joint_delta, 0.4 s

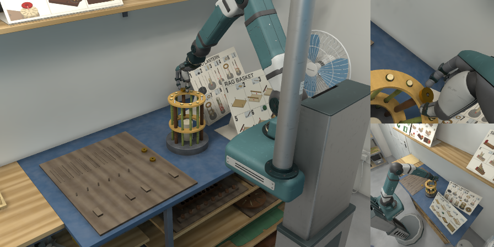R joints 8 29 108 6 0, 636 -66 1098, 0 0 -100, 99 -14 0, 16, tips 9 26 125, 21 69 126, 7 44 70. Torso joints 778. Base. Camera -541 906 1764, 67 -56 -48, -65 -76 -2

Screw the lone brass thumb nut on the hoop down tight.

R500500500500500484t496515499i506485498m500500499 B500500500
